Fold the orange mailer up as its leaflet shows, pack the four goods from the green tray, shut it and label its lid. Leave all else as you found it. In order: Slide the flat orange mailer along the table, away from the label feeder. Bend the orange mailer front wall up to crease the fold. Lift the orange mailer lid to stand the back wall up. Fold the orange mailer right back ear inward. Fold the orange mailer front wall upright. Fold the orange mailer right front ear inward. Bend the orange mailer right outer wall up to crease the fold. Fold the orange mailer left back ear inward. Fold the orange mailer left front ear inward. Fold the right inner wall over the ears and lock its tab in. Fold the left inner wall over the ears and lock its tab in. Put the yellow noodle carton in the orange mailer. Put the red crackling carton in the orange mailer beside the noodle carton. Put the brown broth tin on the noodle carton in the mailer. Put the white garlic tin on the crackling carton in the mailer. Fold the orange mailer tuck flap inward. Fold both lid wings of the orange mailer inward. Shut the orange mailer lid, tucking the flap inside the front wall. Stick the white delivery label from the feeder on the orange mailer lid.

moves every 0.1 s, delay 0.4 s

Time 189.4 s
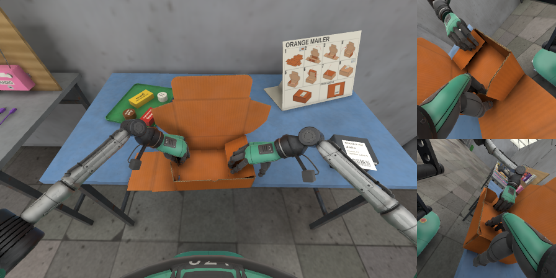C551 R533632322484599501401484503085t515499626i521595627m504601626r487596622l472596606e600588252 L473640339501599515400501502000t515462624i520450625m505450625r488451621l473452609e408589263 E500548

hold
hold
R499504503500500499500
R498507504t500502500i500501499m500499500r500499500
R498509505500500498500
R499509505
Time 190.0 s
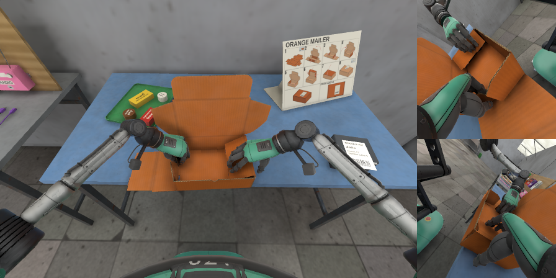C551 R533632323484599500401484499085t515499626i521596627m504601626r487596622l472596606e599588252 L473640339501599515400501502000t515462624i520450625m505450625r488451621l473452609e408589263 E500548

R500508505499500497500
R501507504
R501506503500500497500
R502506502500500497500
R502505502500500497500
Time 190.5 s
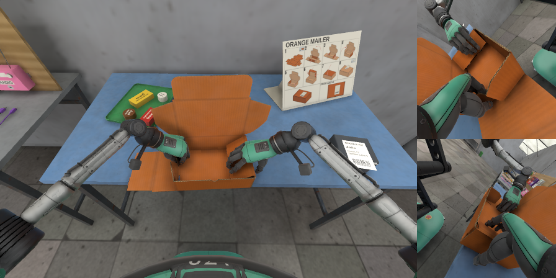C551 R532635324485599500401485499082t515501626i521594627m504600626r487595622l472596606e598588254 L473640339501599515400501502000t515462624i520450625m505450625r488451621l473452609e408589263 E500548

R503506501500500497500
R502505501500500497500
R502504501500500497500
R502502502i500502499
R503501502
